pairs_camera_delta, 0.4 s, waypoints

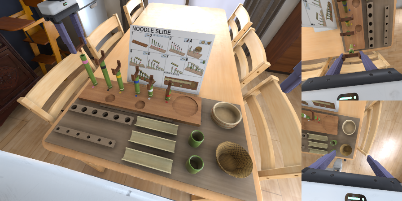R 359 -19 275, 0 62 79, 97 19 -15, 128. L -309 -233 573, 1 62 78, -26 76 -60, 65. Base. Head 14 52. Camera 1279, 0 -62 -79

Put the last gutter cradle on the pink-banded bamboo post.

R: position x=+0 y=+0 z=+0 rotation rx=+0.0 ry=-0.1 rz=+0.0 | L: position x=-1 y=+6 z=+10 rotation rx=+0.5 ry=-0.3 rz=+0.2 grip=-10 | base forward=+0 left=+0 turn_left=+0.0 | head pan=+0.1 tilt=-0.1
